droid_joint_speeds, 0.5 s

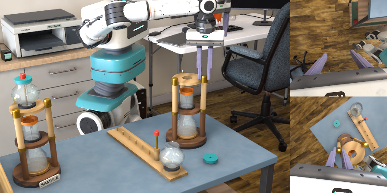R joints 121 36 -113 75 -65 93 110, 537 -256 272, 1 1 -100, -97 -24 -1, 22. L joints 118 71 -97 105 -76 106 2, 400 381 258, 0 1 -100, -54 -84 0, 100. Torso joints 392. Base. Camera 950 -1609 779, -40 83 -39, 90 43 -2

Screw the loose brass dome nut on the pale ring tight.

[0.00, 0.00, 0.01, 0.00, 0.00, 0.01, -0.03, 0.72, 0.00, 0.00, 0.00, 0.00, 0.00, 0.00, 0.00, 0.22, 0.000, 0.000, 0.000, 0.000]
